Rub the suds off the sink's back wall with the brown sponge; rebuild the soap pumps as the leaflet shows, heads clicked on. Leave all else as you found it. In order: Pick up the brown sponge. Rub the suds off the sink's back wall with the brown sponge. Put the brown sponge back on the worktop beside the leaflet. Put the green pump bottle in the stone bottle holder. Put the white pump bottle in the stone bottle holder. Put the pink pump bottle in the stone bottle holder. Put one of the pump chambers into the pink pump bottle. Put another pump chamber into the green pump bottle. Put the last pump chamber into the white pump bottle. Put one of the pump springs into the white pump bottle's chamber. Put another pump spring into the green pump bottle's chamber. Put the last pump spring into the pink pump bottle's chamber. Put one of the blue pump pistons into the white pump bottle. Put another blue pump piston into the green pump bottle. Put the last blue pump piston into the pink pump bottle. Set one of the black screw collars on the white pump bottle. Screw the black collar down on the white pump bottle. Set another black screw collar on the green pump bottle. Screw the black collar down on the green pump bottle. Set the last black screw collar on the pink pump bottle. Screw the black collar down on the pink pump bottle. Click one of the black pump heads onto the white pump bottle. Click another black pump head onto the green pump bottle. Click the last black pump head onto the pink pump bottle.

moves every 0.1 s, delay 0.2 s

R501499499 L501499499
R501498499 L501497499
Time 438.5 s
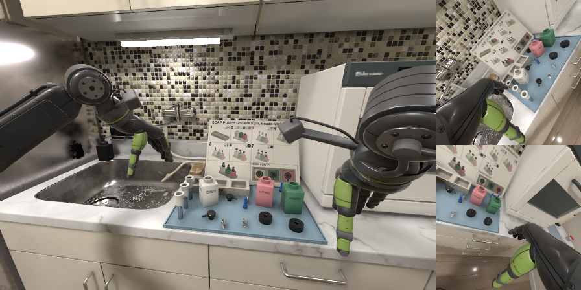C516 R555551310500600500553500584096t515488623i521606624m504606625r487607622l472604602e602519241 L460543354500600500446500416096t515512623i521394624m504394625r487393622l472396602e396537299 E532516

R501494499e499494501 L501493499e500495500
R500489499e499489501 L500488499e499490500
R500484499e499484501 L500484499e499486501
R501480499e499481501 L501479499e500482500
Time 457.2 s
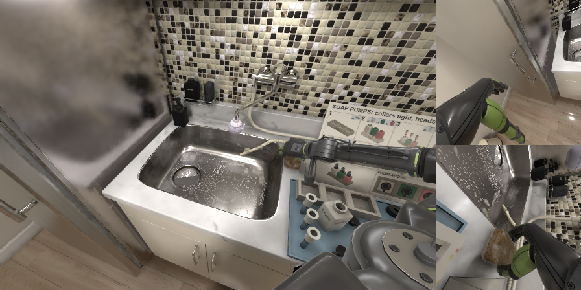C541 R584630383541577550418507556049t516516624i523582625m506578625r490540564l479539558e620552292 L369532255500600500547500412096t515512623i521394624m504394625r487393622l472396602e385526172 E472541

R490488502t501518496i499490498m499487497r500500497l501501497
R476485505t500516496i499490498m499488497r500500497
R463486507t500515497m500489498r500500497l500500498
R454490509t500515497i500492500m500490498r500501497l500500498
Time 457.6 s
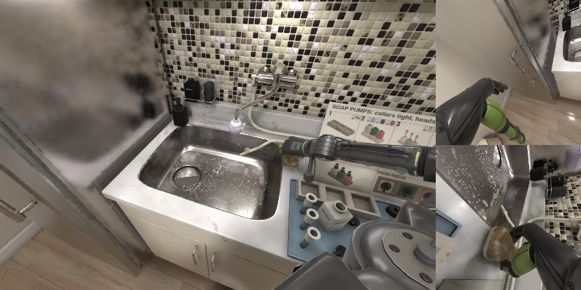C541 R581627384541577550418507556033t517526623i523575625m506572624r490540561l479540555e619553293 L369532255500600500547500412096t515512623i521394624m504394625r487393622l472396602e385526172 E472541

R451496510i500492499m500490497l500500498
R451501512500498501500t500515496i500491499m500489497r500501498l500501498
R453506514499496503500t500515496m500489497e477504531
R458512518498493505500i499492498m500489497r500501499
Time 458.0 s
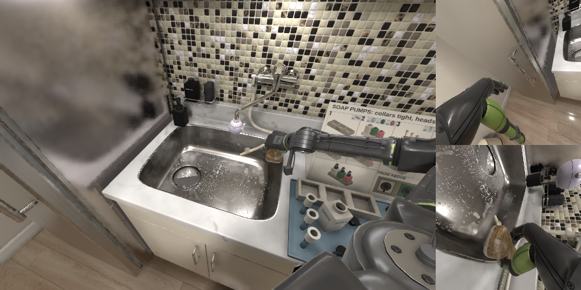C541 R558624389540577550417507555026t517528623i523571625m506568625r490541558l479540552e612556305 L369532255500600500547500412096t515512623i521394624m504394625r487393622l472396602e385526171 E472541

R461517521498490507500t500516495i499492498l500501499
R464522522497489508500i499492498m499490497r499501499
R468522521497489508500m499490497r499501499
R478515515498492506500r499501499
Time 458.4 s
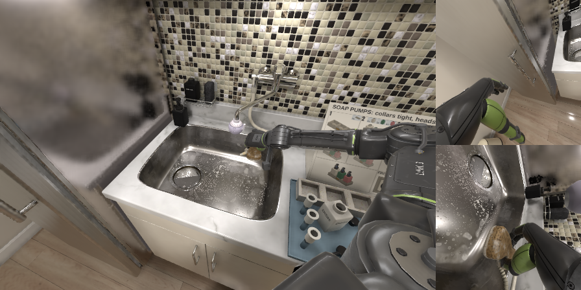C541 R539632398526582551410501544024t517529623i523570625m507566625r490542556l478542551e600559318 L369532255500600500547500412096t515512623i521394624m504394625r487393622l472396602e385527171 E472541

R488507509500495503500t499516496i500492499
R493504505500497502500r500501500
R494504504500497502500m500490496
R493505504499497503500t500517495i499491498m500489496
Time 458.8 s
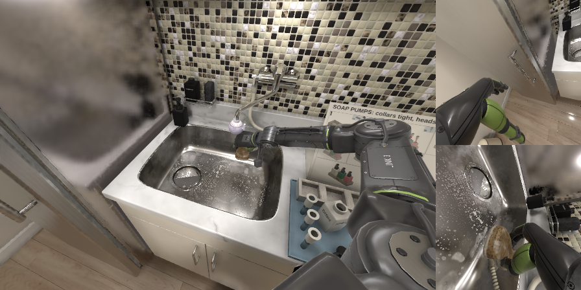C541 R532638403516584551407497535023t517530624i524569625m506565625r490543556l478542551e593560323 L369532255500600500547500412096t515512623i521394624m504394625r487393622l472396602e385527171 E472541

R492505505499497503500
R489507503499497502500i499491498m499489496e479488513
R488508502499497502500e470479516 Le500501500
R494502507500498502500t500516495i499492498m499490497
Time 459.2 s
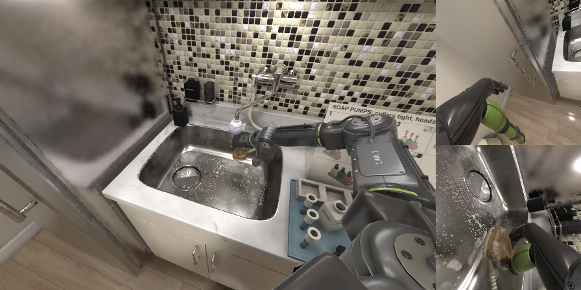C541 R528640405511585551405494531022t517530624i523568625m507564625r490543556l478542551e586557328 L369532255500600500547500412096t515512623i521394624m504394625r487393622l472396602e385527171 E472541

R497500511501498502500t500515496i499493498e474489511
R495504510500497502500t499514496m500491497e480502508
R493507509498497502500t499513497i500494499e481509506 Le500500500
R492507510498497502500t499512497m500492497e480511506
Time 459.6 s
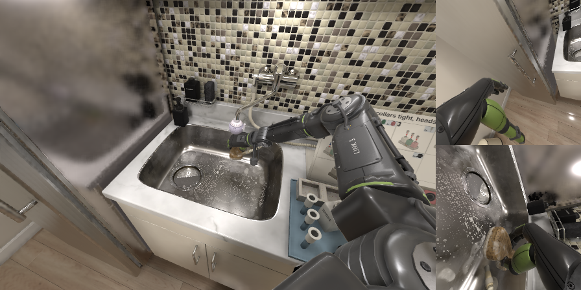C541 R525642409506586551404491527022t517529624i523568625m506564626r490543556l478542551e574552333 L369532255500600500547500412096t515512623i521394624m504394625r487393622l472396602e385527171 E472541

R494506513499497502500t499512497i500495499m500493497e481513504
R500505518500498501500t499511498m500493498e481518504
R504502520500499501500t499509498i499496499m500494498e483519502
R505501517t499508498e485518501
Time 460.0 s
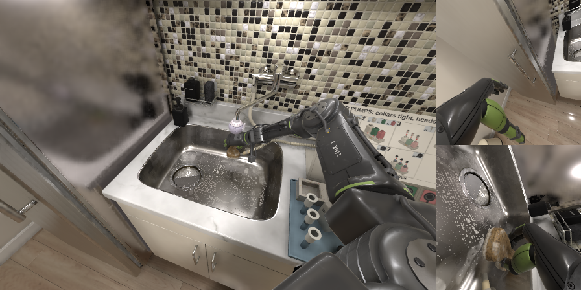C541 R522645414502587549403489523024t517527624i524569625m507564626r490543556l478542551e566557335 L369532255500600500547500412096t515512623i521394624m504394625r487393622l472396602e385527171 E472541

R504500511t499508498i500497499m499495498r500500501l501500501e490513500
R503499505t499508498r500499502l501499502
Rt499511498i500495499m499493498r500499502
Rt499516497i499492499m500491497
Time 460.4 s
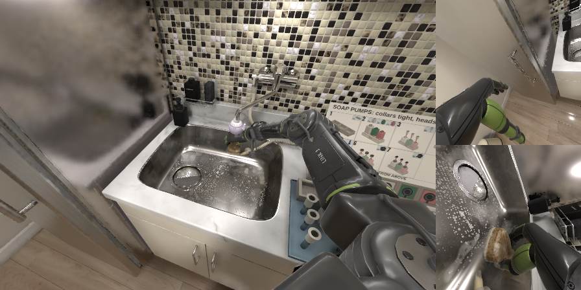C541 R523646421501587549403488522028t517525625i524570625m507565626r490543557l478542551e561563335 L369532255500600500547500412096t515512623i521394624m504394625r487393622l472396602e385527171 E472541

Rt500522494i499489498m500488495
Rr500501499l500501499
Rt499515496i499493499m499491497r500501498
Rt498510498i499495499m499493498
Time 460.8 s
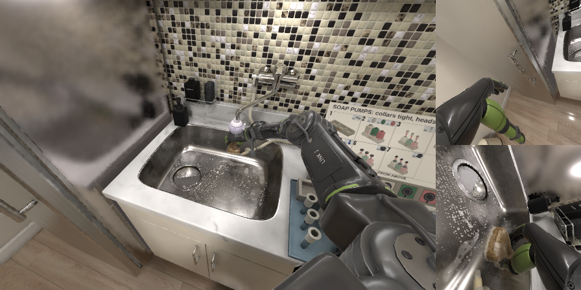C541 R523646421501587549403488522023t517528625i524568626m507564626r490542558l479541553e561563335 L369532255500600500547500412096t515512623i521394624m504394625r487393622l472396602e385527171 E472541

Rt498507498i499496499m499494498l500500499
Rt498506499i500496499m500494498l501500500
Rt498506498i500496499r500499501l501499501
Ri500496499m500495498r500499503l501499502
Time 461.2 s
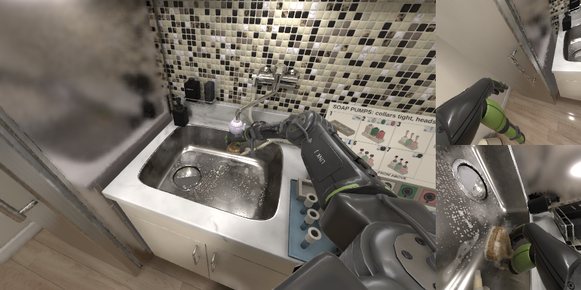C541 R523646421501587549403488522026t517526625i524570626m506565626r490543556l478542551e561563335 L369532255500600500547500412096t515512623i521394624m504394625r487393622l472396602e385527171 E472541

Rt498507498i500497499r500499503l500499503
Rt499510498i500496499m499494498r500499503
Rt499515497i499493499m499491497r500500501
Rt500522495i499489498m499488496r500500499e503504500
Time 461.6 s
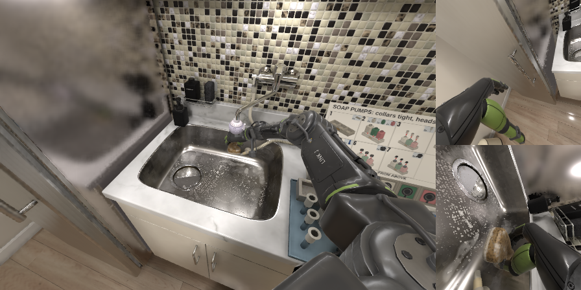C541 R523646421501587549403488522030t517523625i524571626m507566627r490541560l478540554e561563335 L369532255500600500547500412096t515512623i521394624m504394625r487393622l472396602e385527171 E472541

Rt500525493i498488497m500486495r500501498l500501498e507507499
Rt500521494m500488495r500501497e508507498
Rt499515496i499493498m500491496e508508498
Rt498510497i500495499m499494497r500501498l500501498
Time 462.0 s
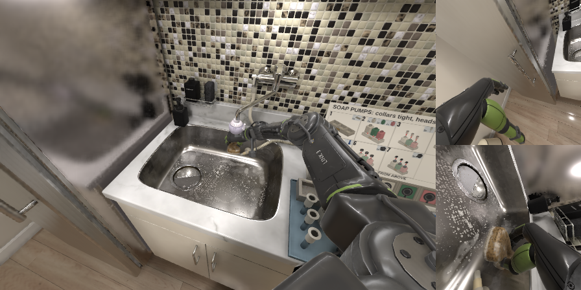C541 R523646421501587549403488523021t518529624i523568625m507563626r490542559l478541553e564565335 L369532255500600500547500412096t515512623i521394624m504394625r487393622l472396602e385527171 E472541

Rt498507498i500497499m499495498e507508497
Rt498506498m499495498l501500500
Rt498506499i500497500m500495499r500499502l501499502e505508498
R502499501t498509498i500496499m500494498e505510497
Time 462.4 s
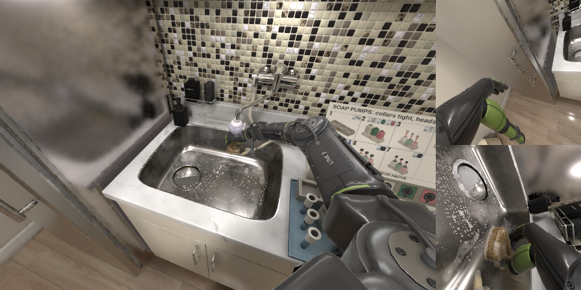C541 R523646421501587549403488523026t517526625i524569625m506564626r490543556l478542551e566567334 L369532255500600500547500412096t515512623i521394624m504394625r487393622l472396602e385527171 E472541

Rt499514497i499493499m500492497e505510497
Rt499515497r499500499l500500499e504509498
Rr499501498e504508497
Rl500501498e504509497
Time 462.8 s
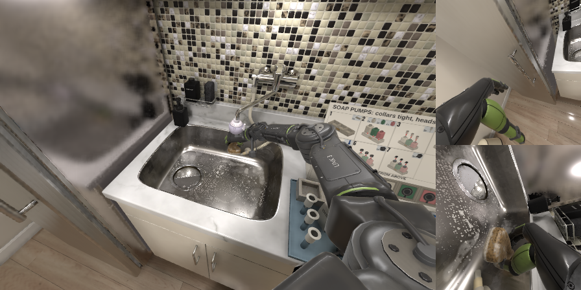C541 R523647421501587549403488523027t517525625i524569626m507565626r490542559l479541553e569571332 L369532255500600500547500412096t515512623i521394624m504394625r487393622l472396602e385527171 E472541

Rt499510498i500495499e503509496
Rt498508498i500496499m499494498l501500500e503510496
R502498500501500499500t498507498r500499501l501499502e503510497
R501499500t498507499i500497499m500495498r500499503e502510497
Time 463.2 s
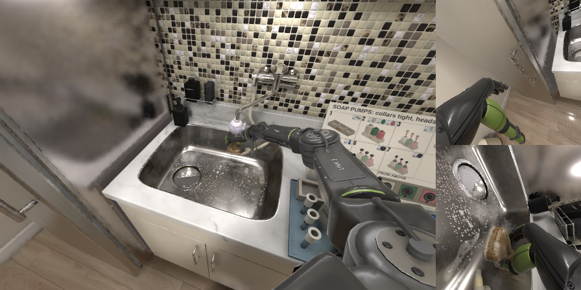C541 R523647421501587549403488523026t517526625i524570626m507565626r490543557l478542551e570575331 L369532255500600500547500412096t515512623i521394624m504394625r487393622l472396602e385527171 E472541

Rl500499503e501510497
Rt499513497i499494498m500492497e500512497
Rt499516496i499492498m499491496r500500499l500500499
Ri499493499m499491497r500501498e499510497
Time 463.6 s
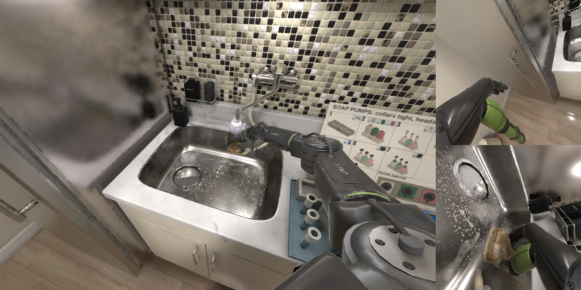C541 R523647421501587549403489523030t517523625i524571626m507566627r490542559l478540554e571579329 L369532255500600500547500412096t515512623i521394624m504394625r487393622l472396602e385527171 E472541

Rt499517496i499492499m499490497r500501497e498513496
Rt500521494i499490498m499488496l500501498e497513496
Re497512496
Rt499516496i499492498m500491496e496512497
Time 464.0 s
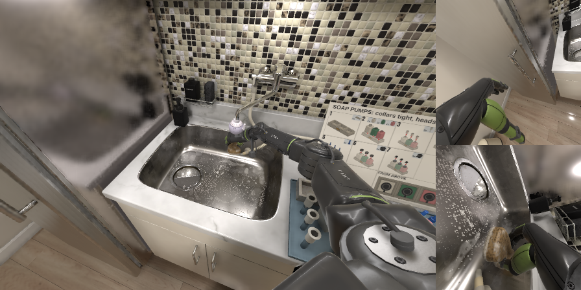C541 R523647421501587549403489523023t517528624i524569626m506564626r490543557l478541552e570584327 L369532255500600500547500412096t515512623i521394624m504394625r487393622l472396602e385527171 E472541

Rt499511498i499494499m500493497r500501499e495512496
R504498500t498507499i500496499m500494498e497511496
R513499498t498506498i500497499m500495498r500500501e505507495
R521500496t498506498r500499502l501499502e514503495
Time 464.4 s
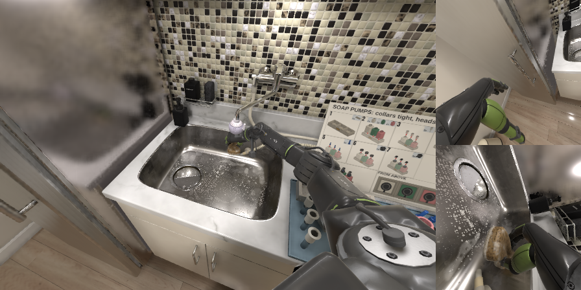C541 R524647421501587549403489523024t517527625i524569626m506564626r490543556l478542551e569589325 L369532255500600500547500412096t515512623i521394624m504394625r487393622l472396602e385527171 E472541

R522502495m500495498r500498503l501499503e516502494
R516502496m500494498r500499503l501499503e511502495
R501497501t499513497i499494499m499492497
R489494506t500518496i499491498m499489496r500500499l501500500
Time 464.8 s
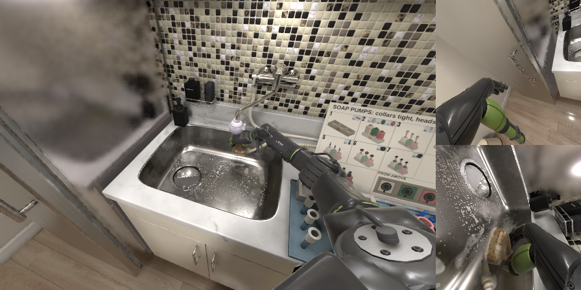C541 R531649418501587549403489523029t516524625i524570625m507566627r490542559l478540554e575590322 L369532255500600500547500412096t515512623i521394624m504394625r487393622l472396602e385527171 E472541

R484492509t501523494i499489498m499487495r500501498l500501498
R488494507r500501497
R501498500t499517495i499492498m500491496l500501498
R512502494t498511497i499494499m500494498r500501498
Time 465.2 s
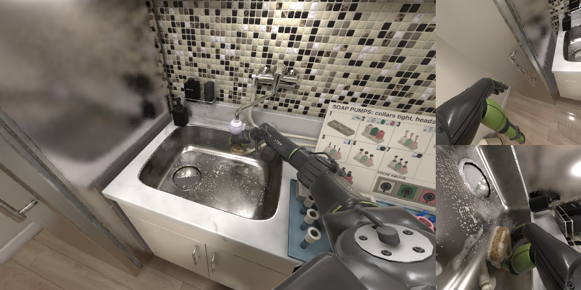C541 R526647421501587549403489523021t517529624i524568625m506562626r490542558l478541553e570589325 L369532255500600500547500412096t515512623i521394624m504394625r487393622l472396602e385527171 E472541

R518503493t498507498i499496499m500497499
R515503494t498504499i500497499m500498499
R501499500t499504499i500497499r500499501l500500501
R489496505t499504500m500497499r500499502l501499502
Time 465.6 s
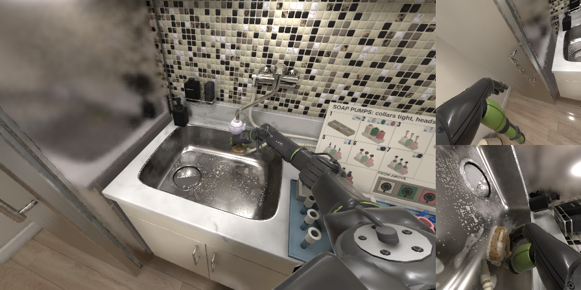C541 R531648419501587549403488523022t516529624i523569626m506562626r490543556l478541551e575590322 L369532255500600500547500412096t515512623i521394624m504394625r487393622l472396602e385527171 E472541

R483494507t499505499i500496500r500498503l501499503
R488495505t499506499i500496500m500497499r500499504l501499503
R501499499t499506499l500499503
R513502494i499496499r500499503
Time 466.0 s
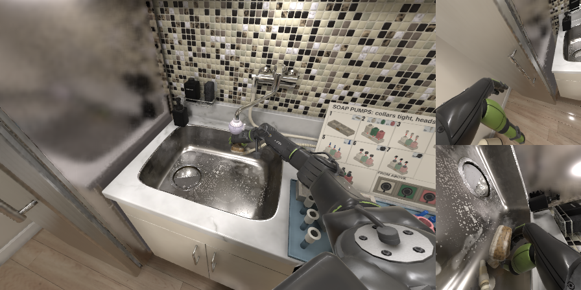C541 R526646421501587549403489523027t516525625i524571626m507562626r490541560l479540554e570589324 L369532255500600500547500412096t515512623i521394624m504394625r487393622l472396602e385527171 E472541

R518503492l500500502
R515503492r500499502
R506498489
R498492483499500499500t500506499r500500501
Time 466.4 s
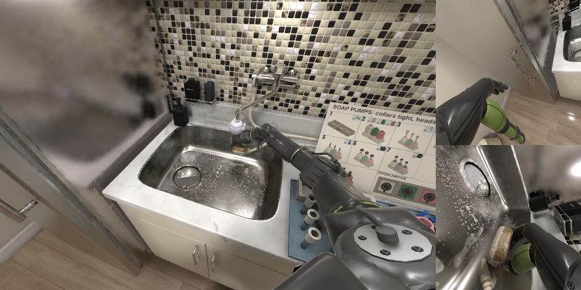C541 R531648419501587550403488523028t516524625i524571626m507563626r490540563l478540557e576590322 L369532255500600500547500412096t515512623i521394624m504394625r487393622l472396602e385527171 E472541

R496486473498501496500l501499501
R498483467497502492500r500500501
R506487472496504488500
R514492482496506486500
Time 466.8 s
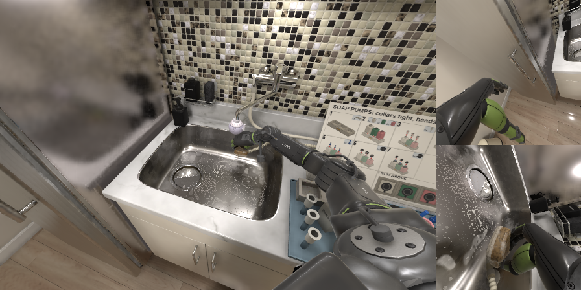C541 R530644409506587548403493524029t515523625i524571626m507563626r490540564l479539558e589585318 L369532255500600500547500412096t515512623i521394624m504394625r487393622l472396602e385527171 E472541

R518496488495506485500
R520497491494506484500
R520496491495506484500
R520496490495506484500
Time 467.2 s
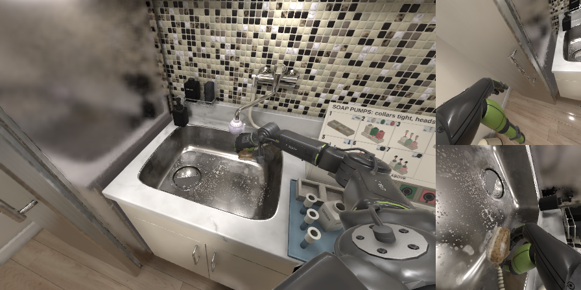C541 R538641401532586540407520532029t515523625i524571626m507563626r490540564l479539558e592580318 L369532255500600500547500412096t515512623i521394624m504394625r487393622l472396602e385527171 E472541

R520496490495506484500
R521497491495506484500
R524498495495505485500
R525499501496504487500
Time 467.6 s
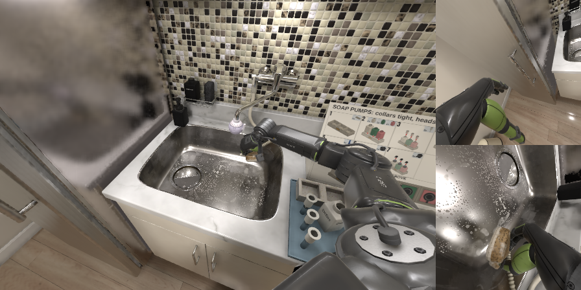C541 R549640397555578530418544538029t515523625i524571626m507563626r490540564l479539558e591578320 L369532255500600500547500412096t515512623i521394624m504394625r487393622l472396602e385527171 E472541

R524500507498503492500
R521501511499502496500
R518500512
R511503511500498500500
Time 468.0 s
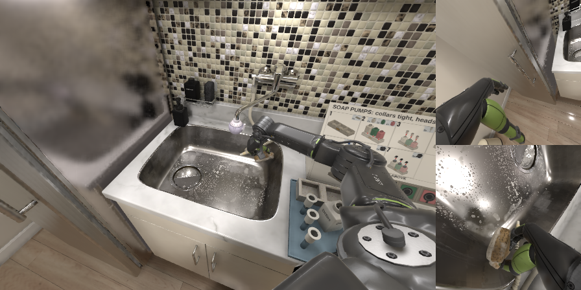C541 R559640399567571523427556539029t515523625i524571626m507563626r490540564l479539558e589577321 L369532255500600500547500412096t515512623i521394624m504394625r487393622l472396602e385527171 E472541

R500512511500491500500
R489521512500486500500
R482524512500489500500t499507499
R484519508501494500500
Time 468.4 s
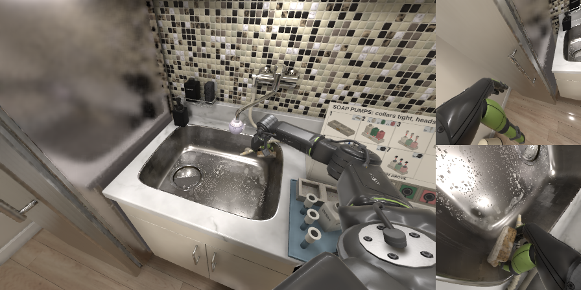C541 R560643404564571529424556533029t516524625i524571626m507563626r490540564l479539558e585580323 L369532255500600500547500412096t515512623i521394624m504394625r487393622l472396602e385527172 E472541

R501501499501499500500
R517485491501505501500
R521478487501511501500
R515484489500511501500
